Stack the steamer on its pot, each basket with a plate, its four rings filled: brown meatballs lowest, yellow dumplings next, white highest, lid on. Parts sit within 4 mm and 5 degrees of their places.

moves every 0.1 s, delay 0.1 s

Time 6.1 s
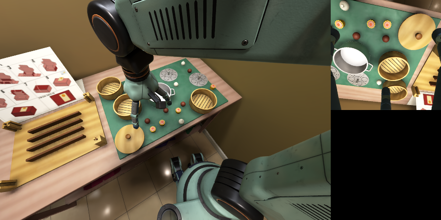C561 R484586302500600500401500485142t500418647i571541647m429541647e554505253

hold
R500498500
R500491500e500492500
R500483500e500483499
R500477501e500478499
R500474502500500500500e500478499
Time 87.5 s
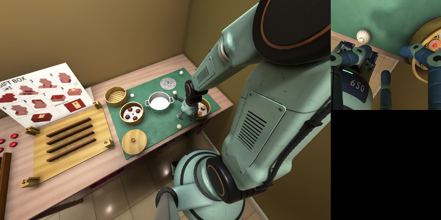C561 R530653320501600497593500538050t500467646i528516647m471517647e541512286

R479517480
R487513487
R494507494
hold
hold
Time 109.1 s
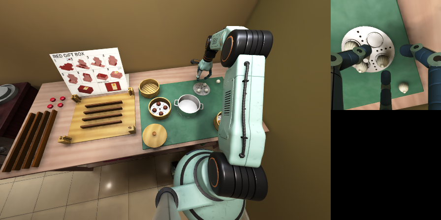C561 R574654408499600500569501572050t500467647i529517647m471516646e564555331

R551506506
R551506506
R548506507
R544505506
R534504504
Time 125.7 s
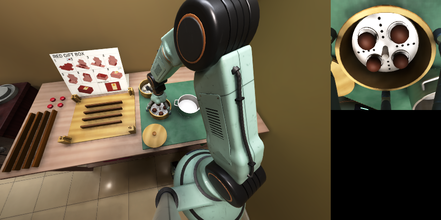C561 R491659346500600500594500534142t500416646i571540646m427542645e521527302

Rt500505501i499500501m499500500
R500502500t500508503i484491505m511494504
R500501500t500518505i468482506m525486507
Rt500527506i458476505m538479507
R500500500
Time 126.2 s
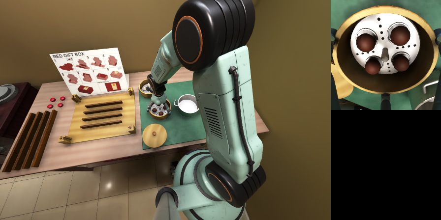C561 R491660345500600500594500534142t500419646i569539646m429540646e520528303

R500494499t500527505i461478504
R500486500m536481506
R500474500
R502464501500499500500
R511459501500497500500
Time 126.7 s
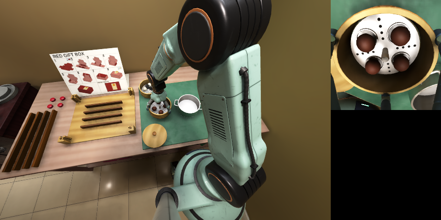C561 R492650345500600500594500535142t500420646i569540646m429541646e524523298

R522458503500495500500
R535466504500493500500
R543475505500491500500
R548486505499491500500
R551494505499490499500
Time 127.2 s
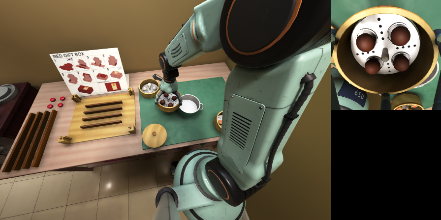C561 R511634348499600500588501548142t500420646i569540646m429541646e537514288

R551501505500490499500
R549506505500491500500
R544510505500492499500
R537512505501494499500m537482506
R526510503500496499500
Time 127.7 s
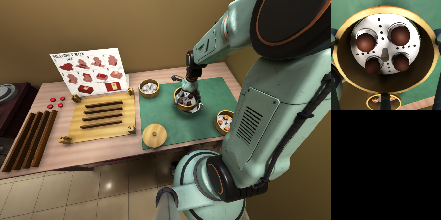C561 R536638350499600500579501561142t500420646i569540646m429541646e546514290

R516507501
R508503500
hold
R500499500
hold
R500500500
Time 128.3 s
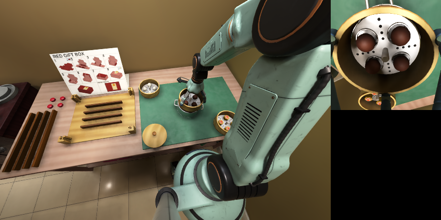C561 R541640350500600500578500562142t500420646i569540646m429541646e547514292

R500505501
R499510501501499500500
R499511501
R500509500500500500500
R500505499
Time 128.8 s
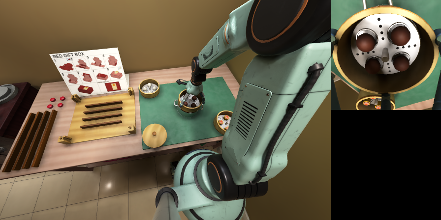C561 R541645351500600500578500563142t500420646i569540646m429541646e547516294

hold
hold
hold
R500498500
R501498501
hold
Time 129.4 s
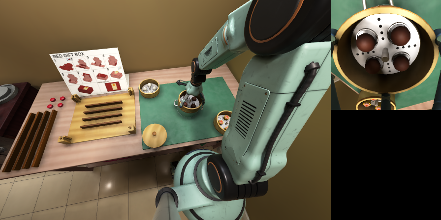C561 R541646351500600500578500563142t500420646i569540646m429541646e547516295

hold
hold
R500500500
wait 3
R500501500t500513504i481489505m518491506
Rt500499500i500500501m500500501
R500501500t500498500i502501500m498501500
Rt500496499i503502500m497502499
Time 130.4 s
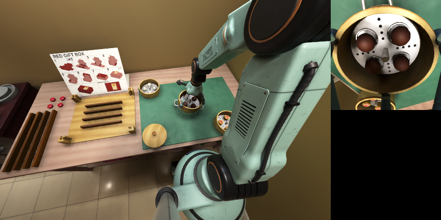C561 R541646351500600500578500563142t500417646i572541646m426543645e547517296

R500497500t500491495i508505495m493504495
R500491500t500487492i510506493m491505493
R500483500t500492495i507504494m494503495
R500479500t500498498i503502497m498501498
R500481500
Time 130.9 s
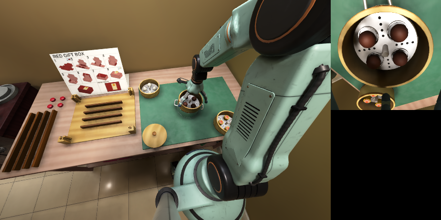C561 R541640351500600500578500563142t500406639i581546640m419547640e547514291

R500486500
R500492500
hold
hold
hold
Rt500501501i499500501
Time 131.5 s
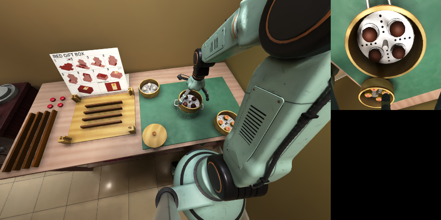C561 R541636351500600500578500563142t500407640i581547640m419547640e547513289

Rt500503503i497498503m503498503
Rt500507505i494496505m506496505
Rt500509506i492495506m509495506
Rt500508504i493496505
Rm505497503
hold
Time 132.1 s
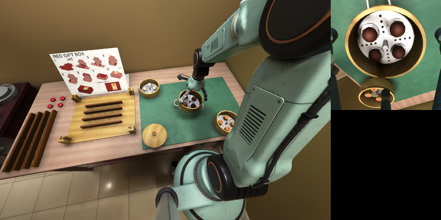C561 R541636351500600500578500563142t500418646i572542646m428542646e547513289

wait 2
Rt500512500i489494500m511494500
hold
Rt500510500m509495500
Rt500506499i492495499m509495499
Rt500506500i491495500m510494500
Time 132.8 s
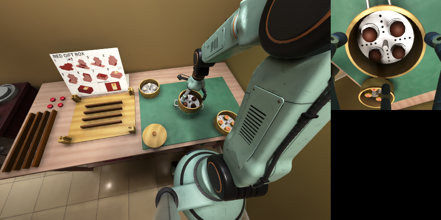C561 R541636351500600500578500563124t500430647i561535647m440535647e547513289

Rt500505500i490494500m510494500
Rt500506500i490494500m510494500
Rt500507500i490494500m510494500
Rt500508500i490494500m510494500
Rt500508500i490494500m510494500
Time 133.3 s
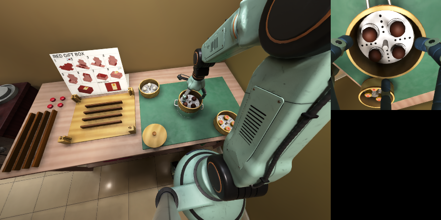C561 R541636351500600500578500563096t500439647i547527647m454527647e547513289

Rt500509500i490494500m510494500
Rt500509500i489494500m510494500
Rt500509500i489494500m511494500
Rt500512500i489494500m511494500
Rt500512500i495497500m505497500
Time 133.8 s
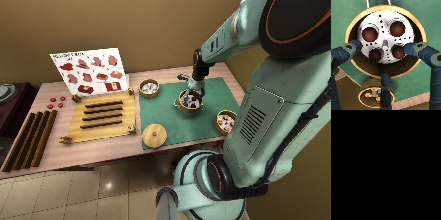C561 R541636351500600500578500563064t500453647i532518647m469518647e547513289

Rt500512500i495497500m505497500
Rt500512500
Rt500503499i494496498m506497498
Rt500509497i485491494m514492494
Rt500503499i496498499m503498499
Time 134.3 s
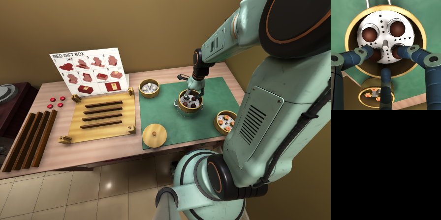C561 R541636351500600500578500563038t500469646i522513646m478513646e547513289

Rt500509498i493496497m507496497
Rt500498501i505503502m495503502
Rt500499502i507504503m493504503
hold
hold
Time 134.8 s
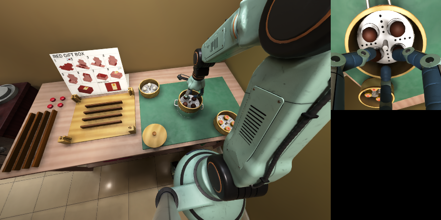C561 R541636351500600500578500563033t500473646i521512646m480512646e547513289

hold
hold
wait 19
R503501495500497500500t500512500i489494500m511494500
R505502491500493500500t500506498i492496497m508496497
R506503489500489500500t500504499i496498499m504498499
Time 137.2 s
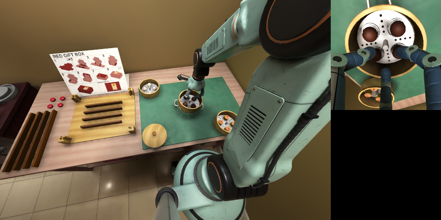C561 R541636350500600500577500564034t500476647i522512647m478513647e547513288

R506503490500487500500t500502499i497498499m502498499
R506502490500486500500t500511497i488493495m512493495
R506502490500486500500t500503501i498499501m502499501
R506502490500488500500t500502501i499499501m501499501
R506502490500492500500t500503499i495497498m504497498
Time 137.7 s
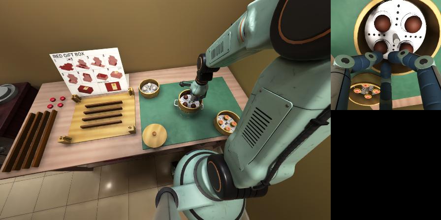C561 R544637344500600500559500580007t500487644i510506644m490506644e549511285

R503502494500496500500t500499501i501501501m499501501
R501501498t500505498i493496497m507496497
R500500500t500497501i504502502m496502502
Rt500499501i503502502m497502502
R500501500
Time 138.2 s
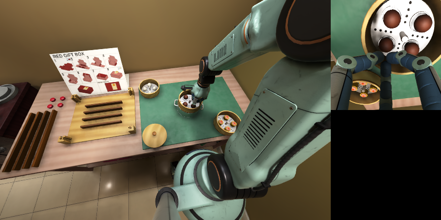C561 R546638342500600501553500585007t500487645i509505645m490505645e549511284

R500506500t500499501
R499511501
R499515501
R500517500499499500500
R500515500
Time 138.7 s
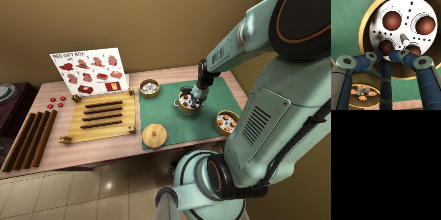C561 R546643342500600500553500585013t500486647i512507647m487507646e549513289

R500511500500500500500
hold
hold
R501501500
R502501500m498499501
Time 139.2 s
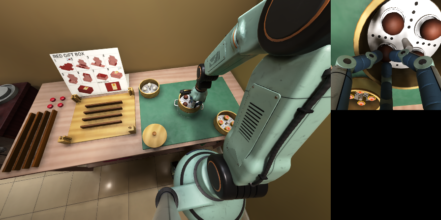C561 R546647342500600500552500585012t500486647i512507647m489508646e549514291

R502501500i501500500
R502501501
Rm497499501
R501500500
R501495500m496500501
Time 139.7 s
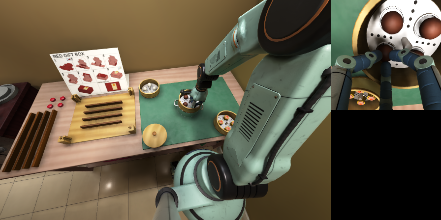C561 R546647342500600500552500585012t500485647i513507646m489506646e549514292

R501489500t500501500
R501481500m497501501
R500478500m500501500
R500485500i499500500m502501500
R500495500
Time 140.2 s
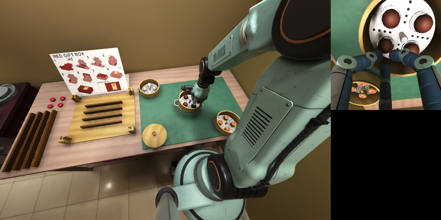C561 R547638343500600500552500585014t500486647i513507647m486507647e549511285

hold
hold
Rt500495502i505503502m496502501
Rt500471506i525515506m475514505
Rt500441502i550529503m445532500
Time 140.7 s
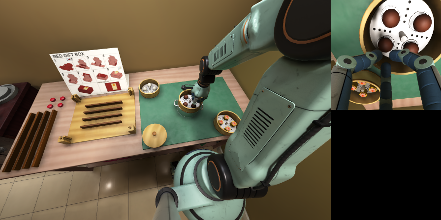C561 R547638342500600500553500585018t500483648i515508648m486508648e549511285

Rt500422485i567539488m433539488
Rt500438478i559534477m442533478
Rt500463479i539522477m463521478
Rt500484488i519511485
Rt500491493
